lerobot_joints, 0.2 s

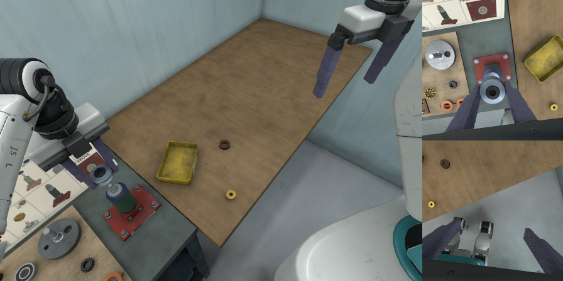R joints 151 27 -122 86 -39 97 -133, 410 -161 316, 0 0 -100, 0 -100 0, 128. L joints 132 65 -110 88 -74 109 -128, 431 427 220, 0 0 -100, 50 -87 0, 47. Torso joints 306. Base. Camera 95 249 658, 61 -16 -78, -31 -95 -6
{"right_j1.pos": 150.9, "right_j2.pos": 27.2, "right_j3.pos": -122.4, "right_j4.pos": 86.5, "right_j5.pos": -39.0, "right_j6.pos": 97.0, "right_j7.pos": -133.4, "right_grip.pos": 100, "left_j1.pos": 132.1, "left_j2.pos": 65.2, "left_j3.pos": -109.8, "left_j4.pos": 87.7, "left_j5.pos": -73.6, "left_j6.pos": 109.4, "left_j7.pos": -128.0, "left_grip.pos": 37, "t1.pos": 305.7, "forward.pos": 0.0, "left.pos": 0.0, "turn_left.pos": 0.0}

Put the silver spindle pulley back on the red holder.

{"right_j1.pos": 150.9, "right_j2.pos": 27.1, "right_j3.pos": -122.4, "right_j4.pos": 86.5, "right_j5.pos": -38.9, "right_j6.pos": 97.0, "right_j7.pos": -133.3, "right_grip.pos": 100, "left_j1.pos": 130.8, "left_j2.pos": 66.4, "left_j3.pos": -110.0, "left_j4.pos": 89.3, "left_j5.pos": -74.3, "left_j6.pos": 107.8, "left_j7.pos": -127.6, "left_grip.pos": 29, "t1.pos": 305.7, "forward.pos": -0.1, "left.pos": 0.0, "turn_left.pos": 0.0}
